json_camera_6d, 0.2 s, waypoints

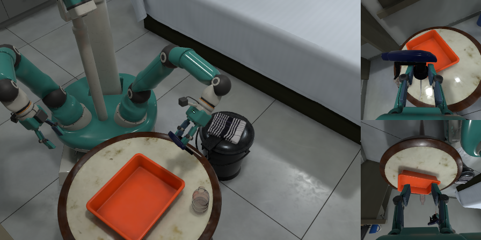R -438 66 1204, 45 68 58, 28 -73 63, 50. L -3 70 1174, -59 80 12, -48 -46 75, 32. Camera 1682, 0 -65 -76
{"right": {"position": [-0.438, 0.066, 1.204], "rotation": [-0.850, 0.120, 0.513, 0.277, -0.727, 0.628], "gripper": 0.050}, "left": {"position": [-0.003, 0.070, 1.174], "rotation": [-0.653, -0.382, -0.654, -0.478, -0.462, 0.747], "gripper": 0.032}}

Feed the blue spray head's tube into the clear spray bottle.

{"right": {"position": [-0.437, 0.066, 1.204], "rotation": [-0.850, 0.119, 0.513, 0.277, -0.727, 0.628], "gripper": 0.050}, "left": {"position": [0.014, 0.085, 1.151], "rotation": [-0.531, -0.438, -0.725, -0.577, -0.440, 0.688], "gripper": 0.000}}
